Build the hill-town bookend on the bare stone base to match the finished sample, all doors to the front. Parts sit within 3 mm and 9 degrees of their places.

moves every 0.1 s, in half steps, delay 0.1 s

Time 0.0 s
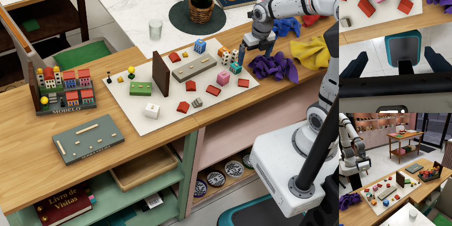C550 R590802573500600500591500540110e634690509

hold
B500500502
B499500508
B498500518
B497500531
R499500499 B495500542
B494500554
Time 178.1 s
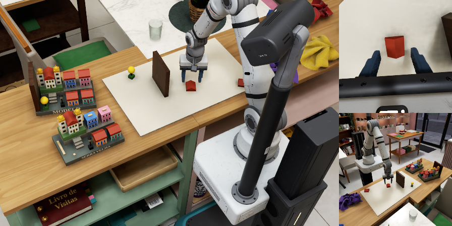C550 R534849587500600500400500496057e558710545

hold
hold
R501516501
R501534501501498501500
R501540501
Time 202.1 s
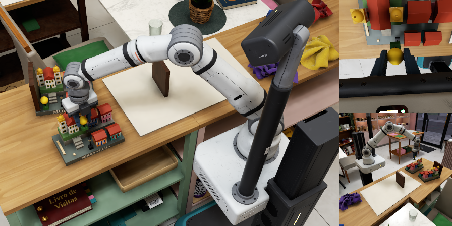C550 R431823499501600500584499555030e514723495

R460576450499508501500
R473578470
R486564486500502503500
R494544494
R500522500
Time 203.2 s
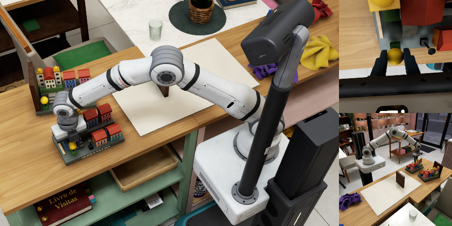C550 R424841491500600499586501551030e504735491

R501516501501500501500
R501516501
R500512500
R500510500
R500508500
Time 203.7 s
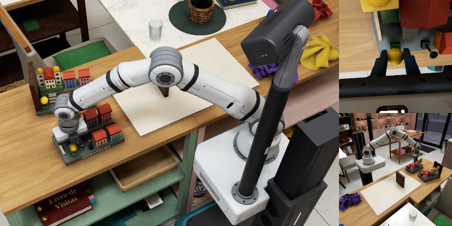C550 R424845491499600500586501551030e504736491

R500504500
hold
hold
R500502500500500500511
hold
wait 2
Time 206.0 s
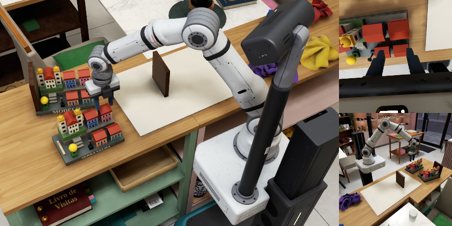C550 R454819528499600500588501548041e532709508

R571486587
R573486586500504500500
R573488586
R571490587501502499500
R570490588501502499500
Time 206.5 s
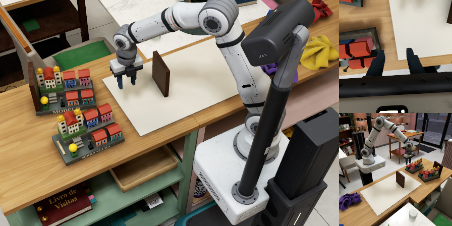C550 R473815551499600500589501546041e543704517

R571492587500504497500
R571494587
R571496587501502499500
R567500583
R563504576500502500500
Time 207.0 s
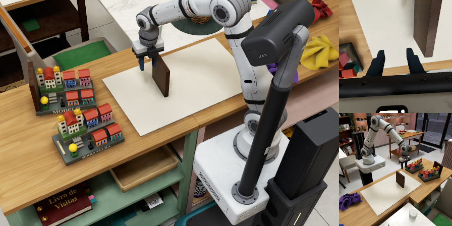C550 R492814575499600500590501544041e551703525

R549510559500502500500
R532516539
R517514520
hold
hold
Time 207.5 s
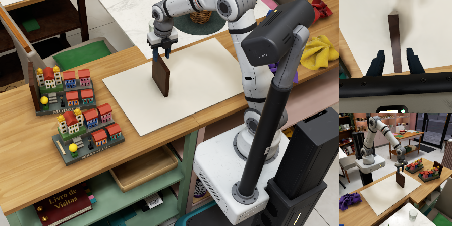C550 R502817586499600500590501543041e553704530

R500500500
hold
R500508497500500500493
R503522492
R504538490
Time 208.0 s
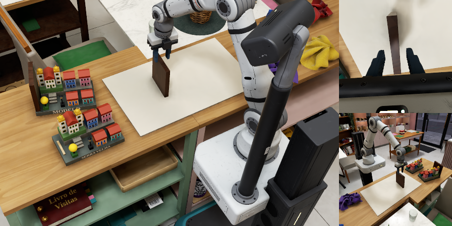C550 R502819586499600500590501543034e553704531

R503548494501500499500
R500548497
R499538499
R500522500
hold
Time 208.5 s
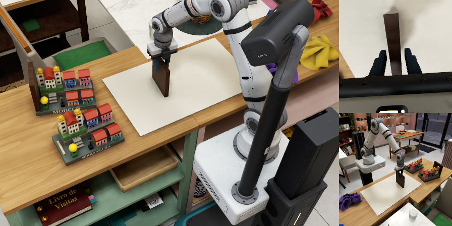C550 R502829585500600500590500543034e549708534

hold
hold
R500500500500500500466
hold
hold
hold
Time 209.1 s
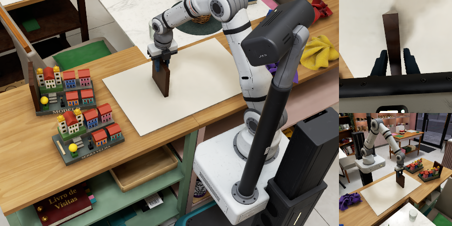C550 R502830585500600500590500543021e549708534

hold
hold
R499488499
R496466496
R486442486
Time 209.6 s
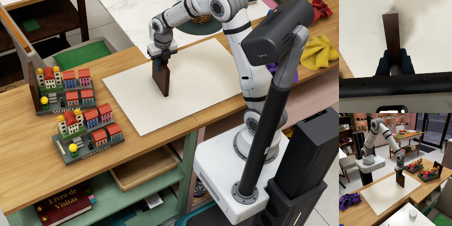C550 R502827585500600500590500543017e550707533

R472424471
R457418459
R447422448500498500500
R437430441
R433436437499498501500
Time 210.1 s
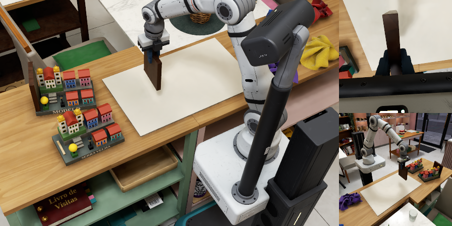C550 R490807573500600500590499544017e552701522

R430442434499498501500
R429448433500498500500
R426452430500498500500
R424454428
R427456428499496501500
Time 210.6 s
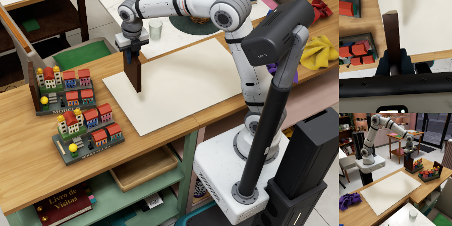C550 R470793555500600500589500545017e547701514

R426458430
R424460428
R423464427500498500500
R423466427
R423466427500498500500
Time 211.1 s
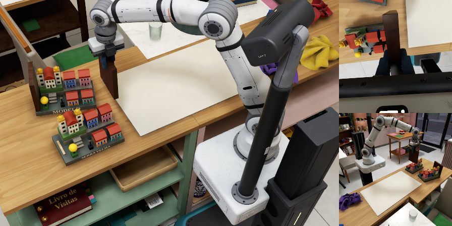C550 R450783536501600500588500548017e537705508

R422466426499496501500
R422468426
R422472426
R420478424501498501500
R419484423
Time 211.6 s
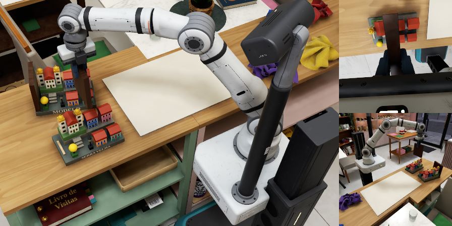C550 R429776516500600500587500550017e521716502

R419492423500498500500
R426506430499498501500
R438526443499498501500
R459550461
R480574480
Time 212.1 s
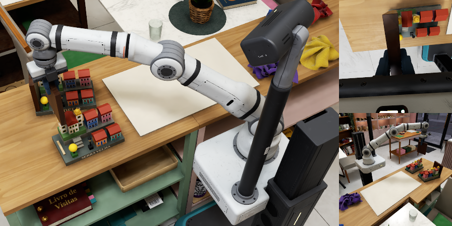C550 R412781499500600500586500551017e504736495

R494592494
R500602500
R500602500
R501596501
R503576500
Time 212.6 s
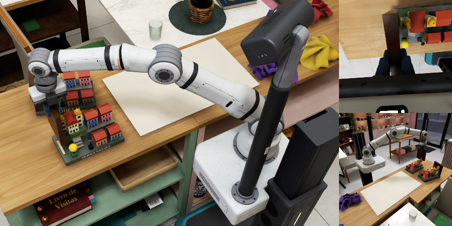C550 R411807498500600499586500551017e503737495

R503552500
R501528499
R500510500
hold
hold
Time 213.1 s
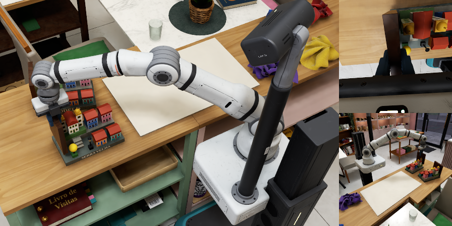C550 R411815498500600499586500551017e502738495

hold
hold
hold
R501496499
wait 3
R503510500500498500500
R503520500
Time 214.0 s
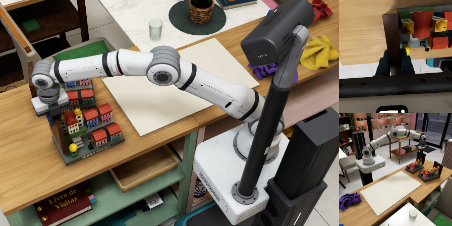C550 R411816498500600499586500551017e502738495

R501526499
R500524500
R501526499
R500524500
R500518500
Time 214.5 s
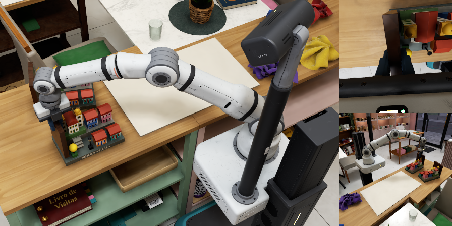C550 R411823498500600499586500552017e501740495

R501512501
R501508501
R501508499501500501500
R500510500
hold
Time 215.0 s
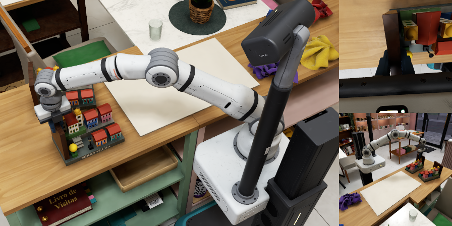C550 R411824498499600500586501552017e501740495

R500510500
hold
R501508499
R500498500
R500488500
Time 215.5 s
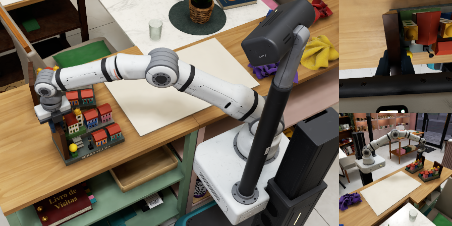C550 R411824498499600500586501552017e501740495

R500486500
hold
hold
hold
hold
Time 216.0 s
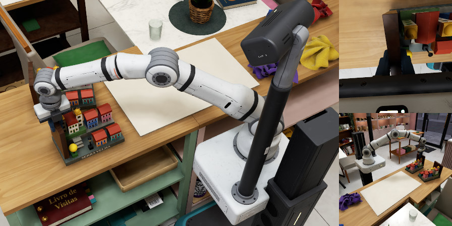C550 R411823498499600500586500552017e502740495

R503500497
R504502496
R503502497
R501502499
R500504500
R500508500
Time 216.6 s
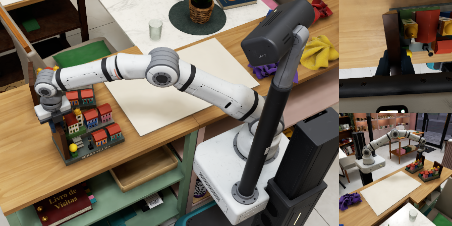C550 R412824497499600500586501552017e502740494

R500508500
R500508500
hold
hold
hold
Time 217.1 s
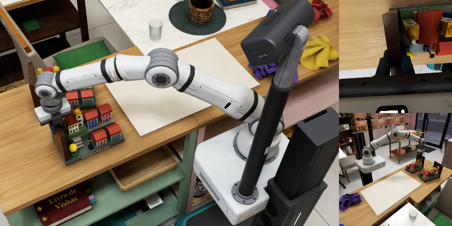C550 R412826497500600500586500552017e501740494

hold
R500500500500500500540
R500498500500500500540
R500498500500500500540
R500494500500500500540
R504476501500500500540
R510454504500500500540
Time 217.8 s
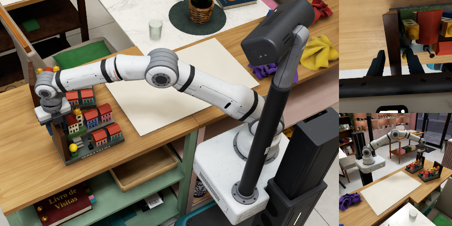C550 R412825498500600500586500552048e502739494

R527434513500500500540
R545426523500500500540
R568430535500500500539
R583442545
R590458549
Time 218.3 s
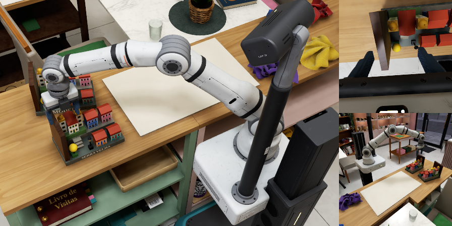C550 R423808503499600500586501552093e515721497

R594470551
R597478551
R598482552
R598484552
R596488552
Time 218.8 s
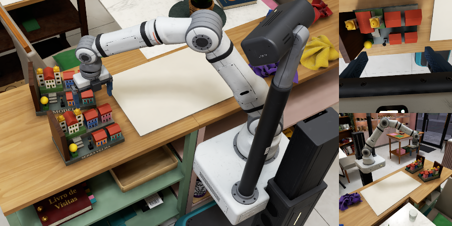C550 R448801517499600500586501552110e536705502

R589492548
R579496540
R558502530
R537506520
R517506509
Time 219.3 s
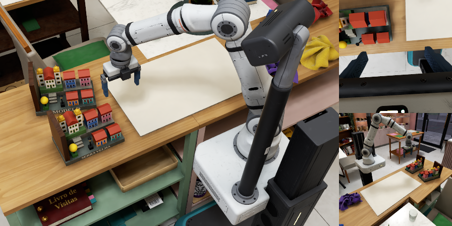C550 R468800528499600500586501552110e548698504

hold
hold
hold
hold
hold
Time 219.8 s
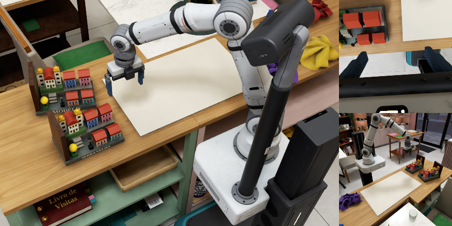C550 R470800528499600500586501552110e549698504

R500500500
hold
hold
hold
hold
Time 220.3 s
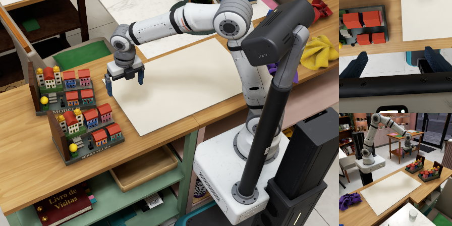C550 R470801528499600500586500552110e549698504

done
